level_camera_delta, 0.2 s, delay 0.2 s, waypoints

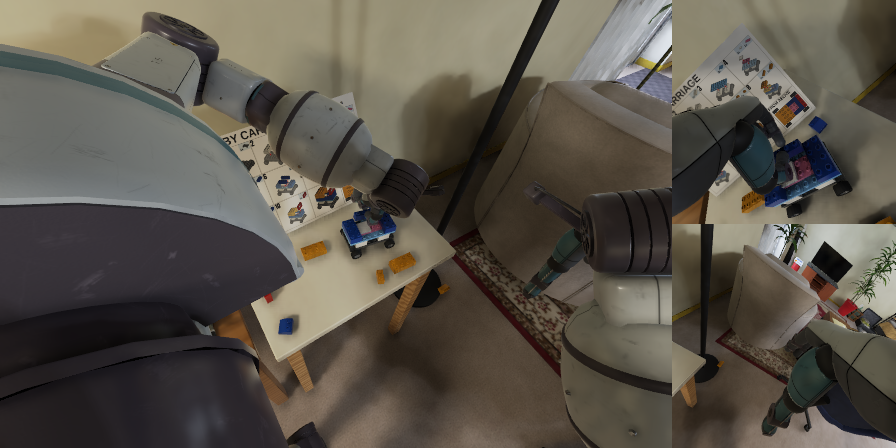R 382 458 246, 0 100 0, 85 0 52, 119, tips 21 -14 152, 30 130 154, 6 130 155. L 74 616 496, -8 100 2, 36 4 -93, 2, tips 24 -42 133, 27 -72 135, 9 -55 78. Base. Head 58 53. Camera 1457, 0 80 60, 100 0 0

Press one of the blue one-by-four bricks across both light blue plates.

R500500500i500500500m500500500 L501505500500500500498t501493497i501506497m500500500 B500500500 E499500
